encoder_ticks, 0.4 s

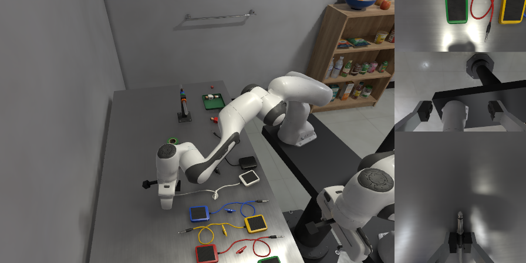R joints 19 68 -10 50 9 60 30, 841 -171 17, 7 -2 -100, -32 -95 -1, 9. L joints 24 -29 -8 158 -5 51 10, 403 262 202, 0 0 -100, -17 -99 0, 80. Camera 913 454 974, -23 -69 -69, -94 33 -1
2266,2816,1931,2617,2147,2726,2390,9,2322,1718,1952,3849,1986,2624,2164,80

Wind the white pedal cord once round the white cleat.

2267,2815,1932,2619,2148,2725,2391,0,2322,1718,1952,3849,1986,2624,2164,80
